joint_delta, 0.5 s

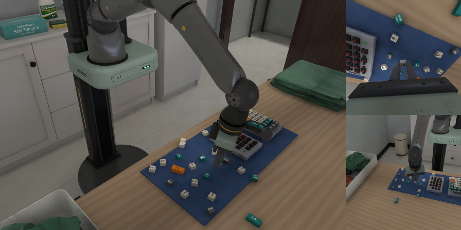R joints 9 60 8 67 -13 60 -23, 668 -65 42, -12 -6 -99, 43 -90 0, 16. Torso joints 522. Base. Camera 978 -572 596, -57 59 -57, 70 71 2

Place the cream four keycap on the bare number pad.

R459427566611415453294491 B500500500
